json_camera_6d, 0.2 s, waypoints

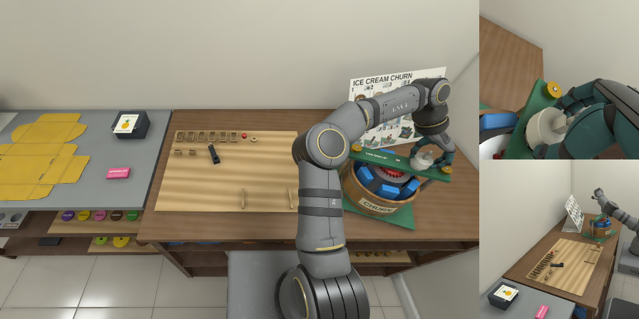R 528 -1 610, 0 61 79, 82 45 -35, 40, tips 13 13 105, 20 66 106, 4 66 106. Base. Head 0 52. Camera 1543, 0 -61 -79
{"arm": {"position": [0.528, -0.001, 0.610], "rotation": [0.572, -0.652, 0.498, 0.820, 0.453, -0.349], "gripper": 0.040, "thumb": [0.013, 0.013, 0.105], "index": [0.020, 0.066, 0.106], "middle": [0.004, 0.066, 0.106]}, "base": [0.000, 0.000, 0.000], "head": [-0.001, 0.909]}

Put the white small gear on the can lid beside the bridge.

{"arm": {"position": [0.527, -0.001, 0.610], "rotation": [0.628, -0.617, 0.474, 0.778, 0.497, -0.384], "gripper": 0.026, "thumb": [0.013, 0.033, 0.100], "index": [0.019, 0.056, 0.104], "middle": [0.005, 0.056, 0.103]}, "base": [0.000, 0.000, 0.000], "head": [-0.003, 0.908]}
